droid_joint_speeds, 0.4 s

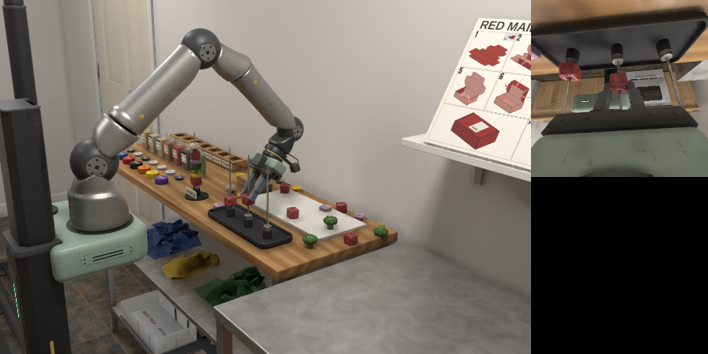R joints 15 41 8 96 -9 83 -2, 439 -82 981, -64 0 -76, -1 -100 0, 30. Torso joints 578. Base. Camera -403 -1340 1532, 55 77 -31, 81 -58 0

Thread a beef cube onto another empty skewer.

[-0.01, 0.13, -0.01, 0.00, -0.02, -0.12, 0.02, 0.75, 0.001, 0.000, 0.000, 0.000]
